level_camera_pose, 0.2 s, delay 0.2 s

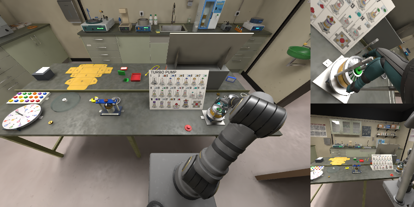R 442 570 436, 0 100 1, 0 -1 100, 81, tips 13 -15 101, 18 90 104, 3 94 103. Base. Head 0 50. Camera 688, 0 77 64, 100 0 0
R611642359500600501500499600081t500500500i500500500m500500500 B500500500 E500500

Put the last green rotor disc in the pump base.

R610618359500600502500498600080i500503498m500499500
